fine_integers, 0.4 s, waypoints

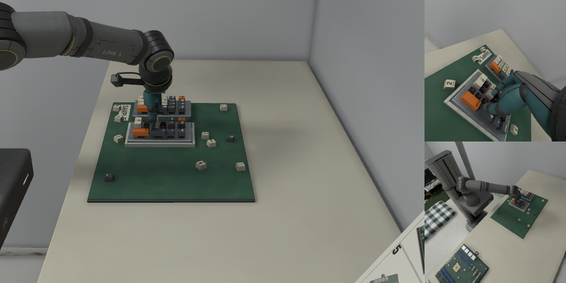R 453 196 52, 0 -8 -100, 3 100 -8, 13, tips 13 22 105, 13 57 105, 5 37 62. Base. Camera 520 -911 607, 5 87 -48, 100 -4 3
45349,19614,5176,545,31367,-1210,1251,1308,2186,10470,1272,5733,10525,517,3661,6199,0,0,0

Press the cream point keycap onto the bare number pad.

48562,17132,6078,4378,31047,-121,1303,1317,2199,10470,1282,5725,10561,515,3681,6136,0,-20,1
